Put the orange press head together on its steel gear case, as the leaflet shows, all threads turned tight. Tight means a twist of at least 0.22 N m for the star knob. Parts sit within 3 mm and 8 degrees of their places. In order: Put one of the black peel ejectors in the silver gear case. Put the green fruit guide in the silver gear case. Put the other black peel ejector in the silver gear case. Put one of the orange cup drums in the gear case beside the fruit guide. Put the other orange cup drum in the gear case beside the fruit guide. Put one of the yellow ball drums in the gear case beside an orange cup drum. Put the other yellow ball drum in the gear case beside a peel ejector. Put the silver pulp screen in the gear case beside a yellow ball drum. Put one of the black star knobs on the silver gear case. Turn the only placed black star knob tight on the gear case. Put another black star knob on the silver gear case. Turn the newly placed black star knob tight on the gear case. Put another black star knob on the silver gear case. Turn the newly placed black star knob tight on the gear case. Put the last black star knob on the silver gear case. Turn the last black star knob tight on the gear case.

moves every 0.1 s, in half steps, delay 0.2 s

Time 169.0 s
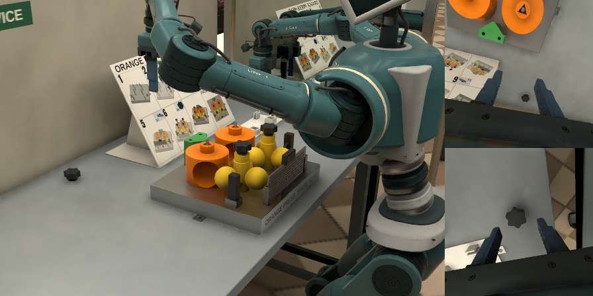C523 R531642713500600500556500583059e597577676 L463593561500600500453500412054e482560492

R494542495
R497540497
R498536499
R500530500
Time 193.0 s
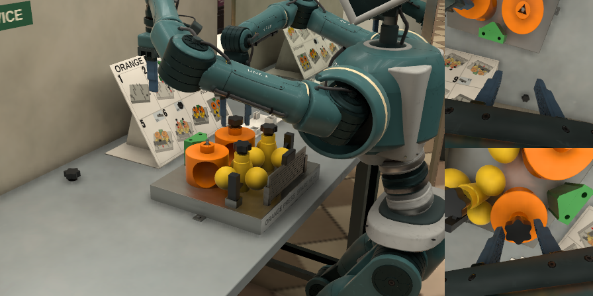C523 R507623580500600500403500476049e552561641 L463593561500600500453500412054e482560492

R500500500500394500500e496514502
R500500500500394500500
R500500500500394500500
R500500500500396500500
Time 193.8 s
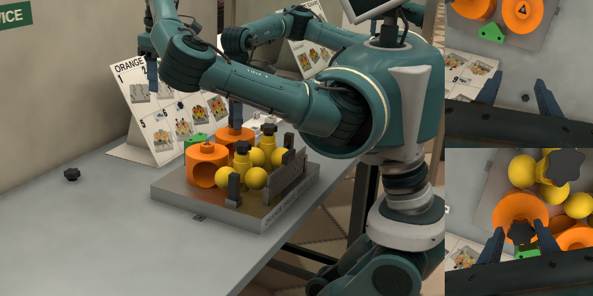C523 R507623579500600500527500404049e550570643 L463593561500600500453500412054e482560492

hold
R500500500500500500497
hold
R500500500500500500497
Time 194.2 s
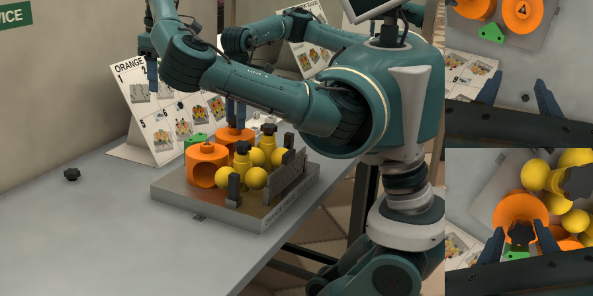C523 R507623580500600500544500410046e550572643 L463593561500600500453500412054e482560492

hold
R499500502502502501497
hold
R499500504500500500497
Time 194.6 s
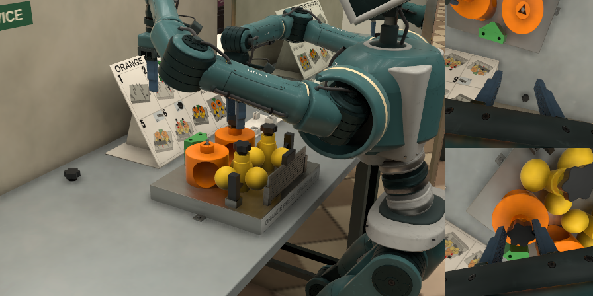C523 R508623579500600500544500410041e550572643 L463593561500600500453500412054e482560492

hold
R498500506500502500497
hold
R499500507502502501497
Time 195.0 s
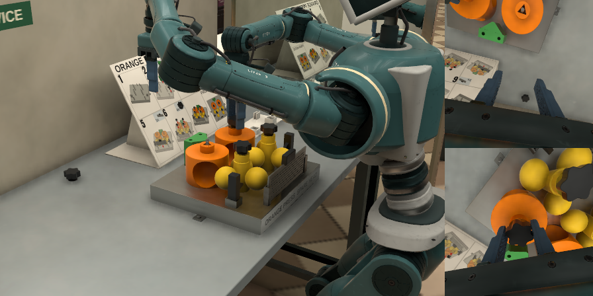C523 R508623579500600500544500410037e550572643 L463593561500600500453500412054e482560492

hold
R499500507501508498497
R499500507501544498500e504488501
R499500507502584501500
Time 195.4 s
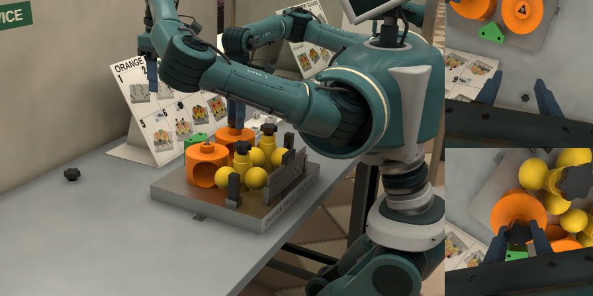C523 R508623579500600500543500410036e550571643 L463593561500600500453500412054e482560492

R499500507502604501500
R499500507501608498500
R499500507501610498500e505476497
R499500507501608498500
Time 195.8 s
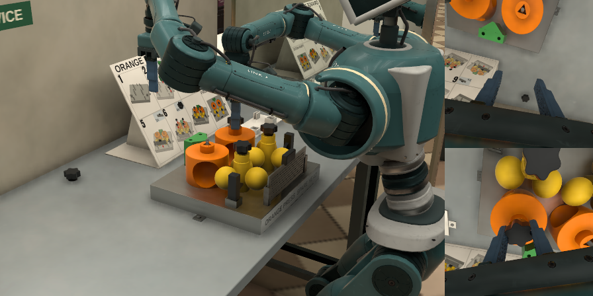C523 R508624579500600500484500401036e550569643 L463593561500600500453500412054e483560492

R499500507500606500500
R499500507502608501497
R499498507503608500500e507476495
R499498507501606498500
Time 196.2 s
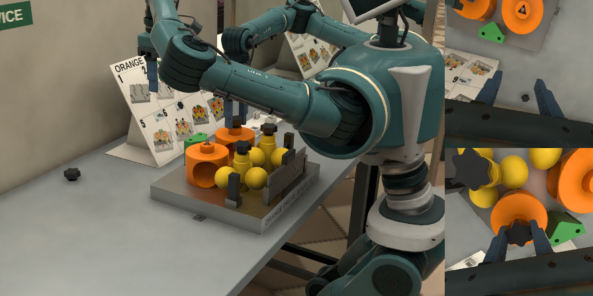C523 R507624579500600499417499444036e551565642 L463593561500600500453500412054e482560492

R499498507501606498500e508472494
R499498507501608498500
R500498506503608500500
R500498506503608500500
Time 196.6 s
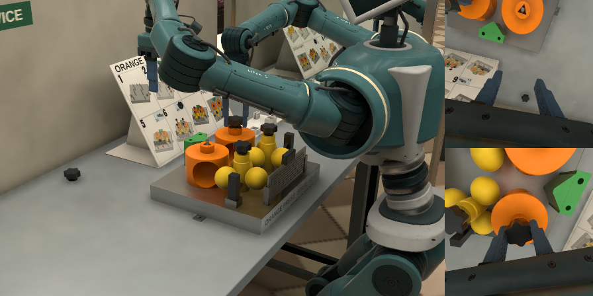C523 R507624579500600500402500520036e552560640 L463593561500600500453500412054e482560492

R499498504500608500500e510470488
R499498504500606500500
R499498504501606498500
R499498504501608498500
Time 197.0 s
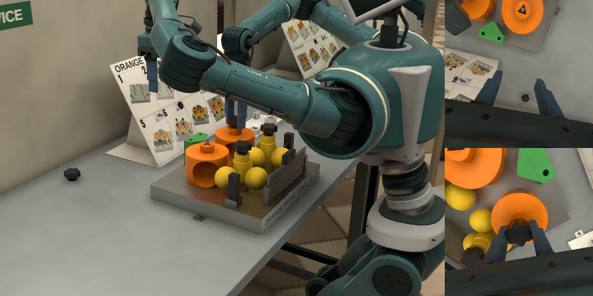C523 R507624579500600500447500585036e554554638 L463593561500600500453500412054e482560492

R499498504501608498500
R500498503501608498500e511464478
R500498503503608500500
R500498503503608500500
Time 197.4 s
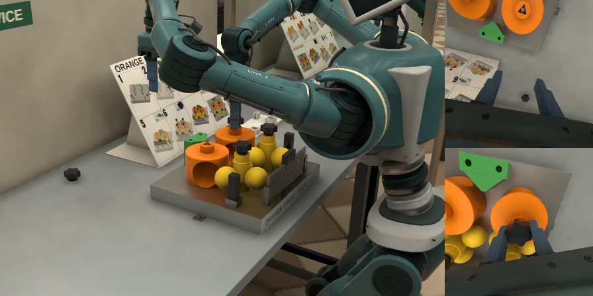C523 R507624579500600499524500597036e555549635 L463593561500600500453500412054e483560492

R500498503501606498500
R500498503500606500500
R502498501501606498500
R502498501501598498500e514468462
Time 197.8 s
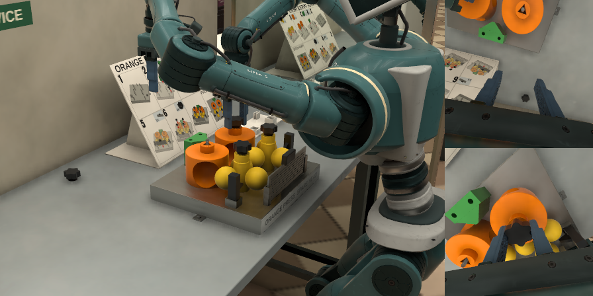C523 R507624579500600500587500550036e558541629 L463593561500600500453500412054e482560492

R502498501501562498500
R502498501500524500500
R502498501500508500500
hold
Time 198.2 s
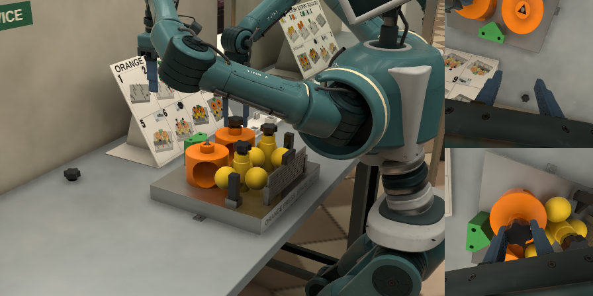C523 R507624579500600500600500497037e560536623 L463593561500600500453500412054e482560492

R502498501500504500517
hold
hold
hold
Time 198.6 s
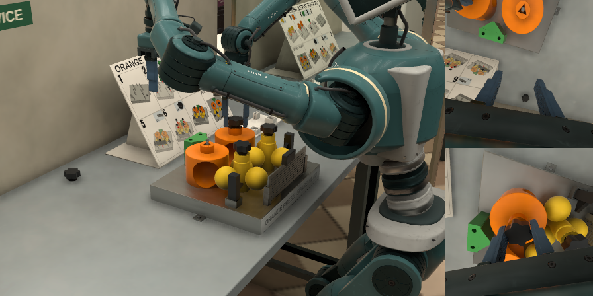C523 R507624580500600500600500495042e560536623 L463593561500600500453500412054e482560492

R500496500 L494504500500500500506
R500470500 L476518503502494504500
R503446505 L455536506503488508500
R519442524 L437550509502486513500
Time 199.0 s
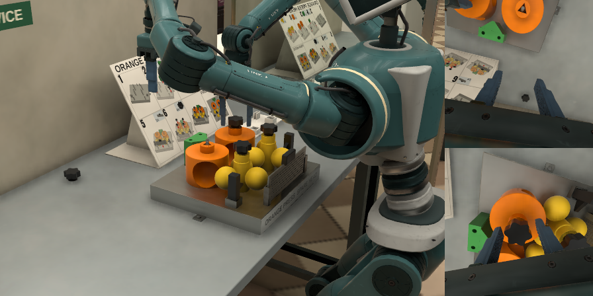C523 R508623580500600500600500494054e561535623 L462594561499600500453500412059e482560493

R539452547 L426558510503484515500
R554470566 L423560513504482517500
R562486578 L421562511505482515500
R567494582 L421560511505482515500
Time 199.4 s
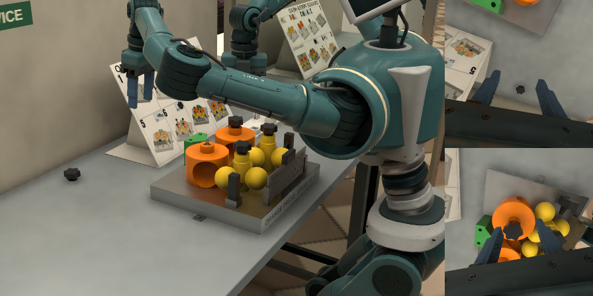C523 R513611587499600500600501494054e569530628 L447605563490599501464498407060e481564494

R568496583 L420562510504482517500
R568496583 L420562510504482517500e492518530
R565494580e579524571 L421560511504482517500e494522532
R558494571e570538571 L420558510504480517500
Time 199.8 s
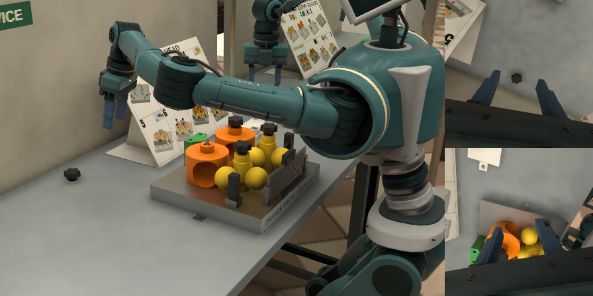C523 R528609605499600500600501494054e586528643 L430619565478598502477497403060e479571498

R544498554500500497500e552542559 L421560511504480517500
R525500529e527528534 L420560510504482517500
R508500509 L423558510504484517500
L434550506504486514500
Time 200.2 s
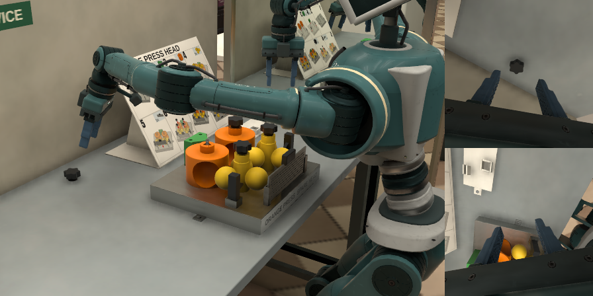C523 R540608619500600499600500494054e602537658 L410634568465594500494498400060e477579510

L448540505504488511500
L472520505
L492504503502498504500
L499498502
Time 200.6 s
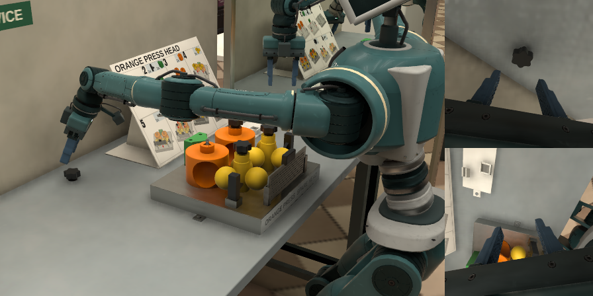C523 R540608619500600499600500494054e602537658 L400642569459591499502500400060e478585519

hold
L500504500
L504520498500496500500
L508536497500494500500
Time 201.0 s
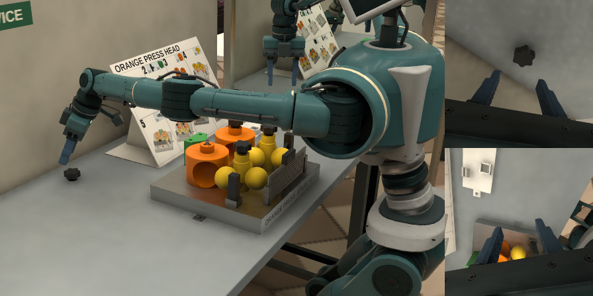C523 R540608619500600499600500494054e602537658 L399642569458591499503500400060e478586520

L507544498500494500500
L504544498
L503540500
L501534498
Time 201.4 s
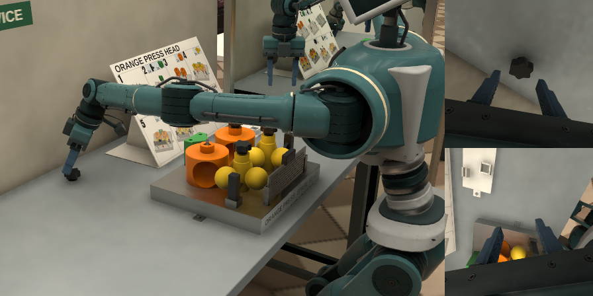C523 R540608619500600499600500494054e602537658 L401651569458591497506500400060e478590520

L500520500
hold
hold
L500498500500500500460
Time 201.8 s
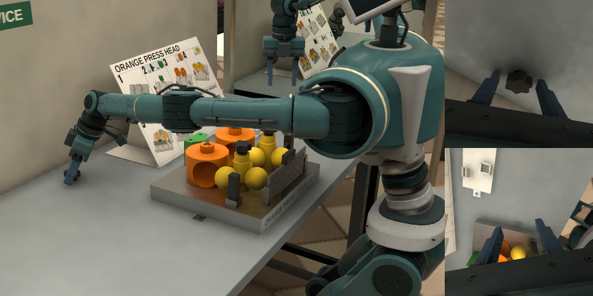C523 R540608619500600499600500494054e602537658 L401656568458591497506500400060e478592520

L500500500500500500460
L500500500500500500460
L500500500500500500460
L500500500500500500460
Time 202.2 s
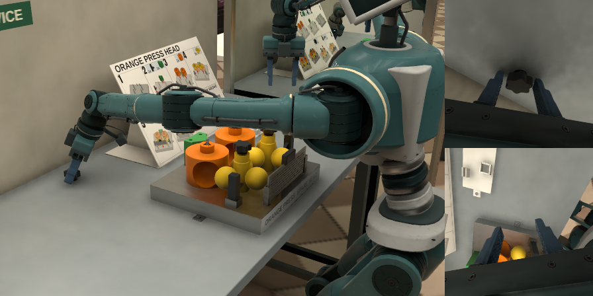C523 R540608619500600499600500494054e602537658 L401656568458591497506500400040e478592520

hold
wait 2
L501472498500498500500
L508444494500494500500
R500500500 L532438478500482500500
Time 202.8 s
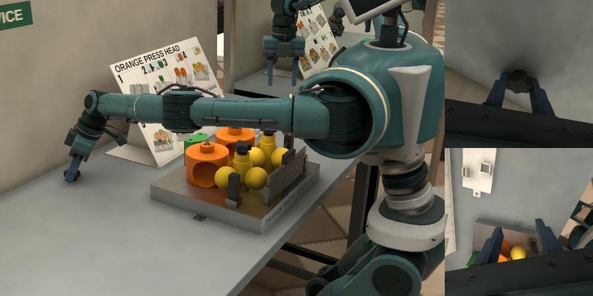C523 R540608619500600499600500494054e602537658 L401656568458591497506500400035e478592520

L558450460498466499500
L573458449498456499500
L583464447498452499500
L587468448500448497500
